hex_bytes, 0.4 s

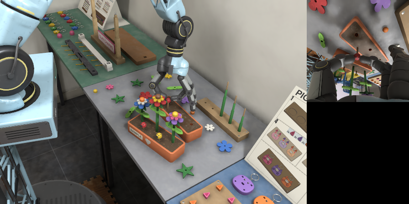R 72 696 882, -7 97 -25, 98 2 -22, 12, tips 0 -21 158, 30 96 176, 0 15 160, -30 96 176. Camera 794, 1 63 78, 100 -2 0

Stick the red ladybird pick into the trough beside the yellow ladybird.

83C7FF8E4800800800FFF80080080080080080080080E804800800800
